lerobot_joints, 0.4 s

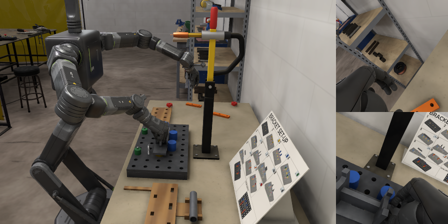R joints 62 63 -94 122 25 -54 91, 411 -211 55, 2 22 -97, 100 -10 0, 0, tips 15 37 124, 16 57 126, 6 45 63, -10 43 56, -22 41 51. L joints 88 48 -110 69 57 -73 101, 573 470 103, 0 2 -100, -38 -92 -2, 36, tips 15 -21 124, 24 -72 126, 6 -72 125, -10 -40 66, -21 -39 60. Torso joints 375. Base. Camera 519 -1345 670, -6 92 -39, 100 7 0
{"right_j1.pos": 62.3, "right_j2.pos": 63.4, "right_j3.pos": -93.9, "right_j4.pos": 122.5, "right_j5.pos": 24.8, "right_j6.pos": -53.9, "right_j7.pos": 91.4, "right_grip.pos": 0, "right_thumb_x.pos": 15.0, "right_thumb_y.pos": 37.1, "right_thumb_z.pos": 124.3, "right_index_x.pos": 16.3, "right_index_y.pos": 56.6, "right_index_z.pos": 125.6, "right_middle_x.pos": 6.3, "right_middle_y.pos": 44.8, "right_middle_z.pos": 63.0, "right_ring_x.pos": -10.0, "right_ring_y.pos": 43.0, "right_ring_z.pos": 55.8, "right_little_x.pos": -21.7, "right_little_y.pos": 41.4, "right_little_z.pos": 51.1, "left_j1.pos": 88.3, "left_j2.pos": 48.0, "left_j3.pos": -110.5, "left_j4.pos": 69.2, "left_j5.pos": 56.6, "left_j6.pos": -72.5, "left_j7.pos": 101.2, "left_grip.pos": 37, "left_thumb_x.pos": 15.2, "left_thumb_y.pos": -21.4, "left_thumb_z.pos": 124.5, "left_index_x.pos": 23.7, "left_index_y.pos": -72.2, "left_index_z.pos": 125.6, "left_middle_x.pos": 6.4, "left_middle_y.pos": -72.3, "left_middle_z.pos": 125.5, "left_ring_x.pos": -9.8, "left_ring_y.pos": -40.4, "left_ring_z.pos": 65.9, "left_little_x.pos": -21.2, "left_little_y.pos": -39.0, "left_little_z.pos": 59.6, "t1.pos": 374.9, "forward.pos": 0.0, "left.pos": 0.0, "turn_left.pos": 0.0}

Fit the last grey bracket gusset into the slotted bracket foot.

{"right_j1.pos": 61.9, "right_j2.pos": 63.2, "right_j3.pos": -93.9, "right_j4.pos": 122.1, "right_j5.pos": 24.3, "right_j6.pos": -53.6, "right_j7.pos": 91.6, "right_grip.pos": 0, "right_thumb_x.pos": 17.3, "right_thumb_y.pos": 48.6, "right_thumb_z.pos": 120.3, "right_index_x.pos": 18.0, "right_index_y.pos": 44.8, "right_index_z.pos": 121.3, "right_middle_x.pos": 6.3, "right_middle_y.pos": 44.8, "right_middle_z.pos": 62.8, "right_ring_x.pos": -10.2, "right_ring_y.pos": 43.3, "right_ring_z.pos": 55.6, "right_little_x.pos": -21.3, "right_little_y.pos": 41.3, "right_little_z.pos": 51.2, "left_j1.pos": 88.3, "left_j2.pos": 47.9, "left_j3.pos": -110.5, "left_j4.pos": 69.0, "left_j5.pos": 56.6, "left_j6.pos": -72.5, "left_j7.pos": 101.1, "left_grip.pos": 37, "left_thumb_x.pos": 14.8, "left_thumb_y.pos": -21.2, "left_thumb_z.pos": 125.0, "left_index_x.pos": 23.9, "left_index_y.pos": -72.2, "left_index_z.pos": 125.8, "left_middle_x.pos": 6.4, "left_middle_y.pos": -72.4, "left_middle_z.pos": 125.5, "left_ring_x.pos": -9.9, "left_ring_y.pos": -40.4, "left_ring_z.pos": 66.0, "left_little_x.pos": -20.9, "left_little_y.pos": -39.0, "left_little_z.pos": 59.7, "t1.pos": 374.9, "forward.pos": 0.0, "left.pos": 0.0, "turn_left.pos": 0.0}
